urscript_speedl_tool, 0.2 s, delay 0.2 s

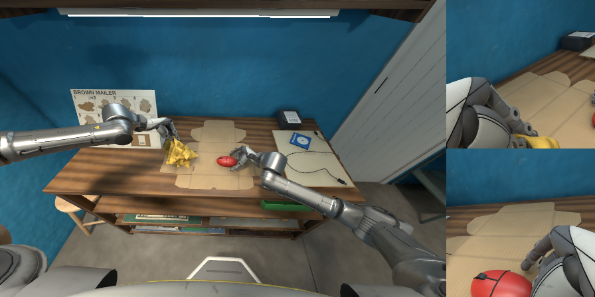R 44 587 453, -71 71 2, 3 0 100, 50, tips 11 6 134, 16 97 135, 7 47 80, -11 43 71. L -213 468 480, 40 91 -10, -40 7 -91, 0, tips 18 -47 134, 30 -55 136, 6 -52 136, -11 -49 130. Base. Head 3 47. Camera 1429, 0 74 67, 100 0 0

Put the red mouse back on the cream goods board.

speedl(in_tool([0.094, -0.006, -0.098, 0.02, -0.62, -0.04]), a=5) # right
rq_move(131) # right
set_thumb([0.000, 0.000, 0.000]) # right
set_index([0.000, 0.000, 0.000]) # right
set_middle([0.000, 0.000, 0.000]) # right
set_ring([0.000, 0.000, 0.000]) # right
speedl(in_tool([0.000, 0.000, 0.000, 0.00, 0.00, 0.00]), a=5) # left
rq_move(255) # left
set_thumb([0.000, 0.000, 0.000]) # left
set_index([0.000, 0.000, 0.000]) # left
set_middle([0.000, 0.000, 0.000]) # left
set_ring([0.000, 0.000, 0.000]) # left
set_base([0.000, 0.000, 0.00])
set_head([0.00, 0.00])
